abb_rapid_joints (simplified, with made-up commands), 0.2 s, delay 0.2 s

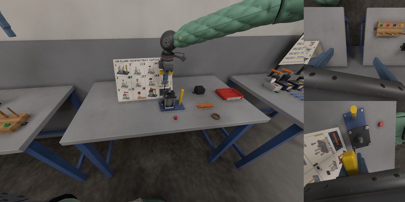R joints 126 25 -121 107 -61 69 146, 708 -11 197, 0 1 -100, -98 -20 0, 17. L joints 12 121 2 100 123 -98 10, 546 655 448, 0 0 -100, 0 100 0, 110. Torso joints 574. Base. Camera 144 13 502, 76 8 -65, 10 -99 0
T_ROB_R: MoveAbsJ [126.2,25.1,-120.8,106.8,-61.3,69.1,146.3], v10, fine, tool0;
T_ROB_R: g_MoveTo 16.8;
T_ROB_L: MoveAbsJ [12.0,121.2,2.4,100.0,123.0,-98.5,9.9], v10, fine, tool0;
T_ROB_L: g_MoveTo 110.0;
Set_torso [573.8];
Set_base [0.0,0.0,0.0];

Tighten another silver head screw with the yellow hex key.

T_ROB_R: MoveAbsJ [123.8,26.5,-117.0,106.7,-63.4,72.8,125.6], v80, fine, tool0;
T_ROB_R: g_MoveTo 0.8;
T_ROB_L: MoveAbsJ [12.0,121.3,2.4,100.0,123.1,-98.5,9.9], v10, fine, tool0;
